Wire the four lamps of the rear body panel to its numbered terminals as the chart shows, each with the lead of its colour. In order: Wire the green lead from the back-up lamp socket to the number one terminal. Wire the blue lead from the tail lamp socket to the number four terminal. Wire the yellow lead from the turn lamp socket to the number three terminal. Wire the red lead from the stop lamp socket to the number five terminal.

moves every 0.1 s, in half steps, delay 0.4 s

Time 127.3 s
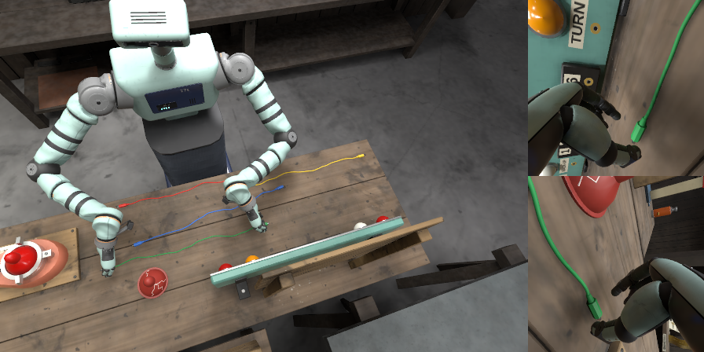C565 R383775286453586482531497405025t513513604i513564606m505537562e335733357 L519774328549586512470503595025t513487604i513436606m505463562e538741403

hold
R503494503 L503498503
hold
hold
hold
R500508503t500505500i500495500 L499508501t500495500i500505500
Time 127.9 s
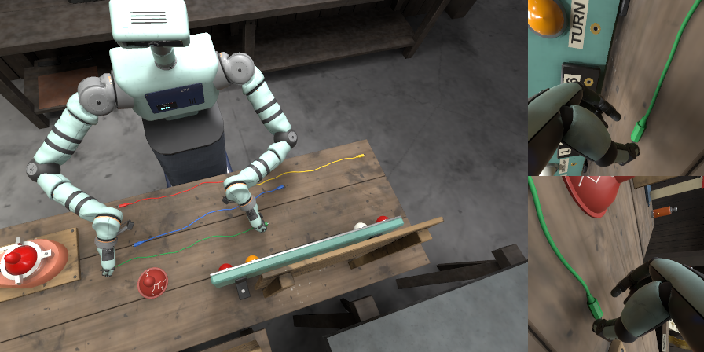C565 R383775286453586482531497405023t513515604i513564605m505536563e335733357 L519774328549586512471504595022t513485604i513436605m505463563e538741404

R499518504499500499500 L497518500
R499520504 L499518501
R501516504t500503500i500495500 L499514501t500497500i500505500e500498497
R503510503t500503500 L499510501t500497500e500496497
R501504501t500499500i500499500 L500506503t500500501i500501500e499498499
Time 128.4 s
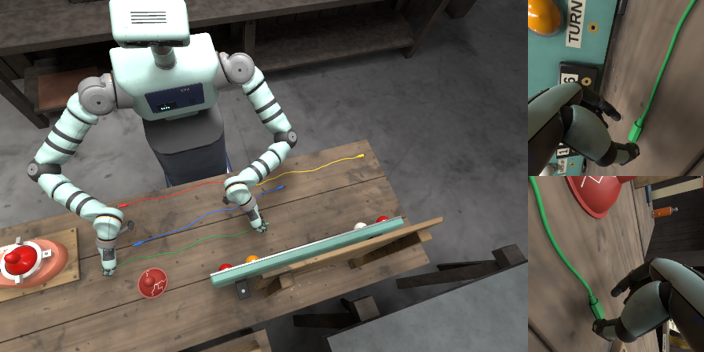C565 R383777286453587481531496405018t513518604i513561605m505537563e335734358 L519777328549586512470503595018t513482604i513439605m505463563e537742404

Rt502508499i501492498m500500498 Lt500493499i500507498m500500499
Rt503517496i502484495m500500497 Lt502485496i502516495m500500497
Rt503523493i503478492 Lt502480494i503520493
Ri502485494m500500497 Lt502486496i502513496m500500497
Rt501494502i498510503m500500502 L501498501t500507502i498491503m500500502
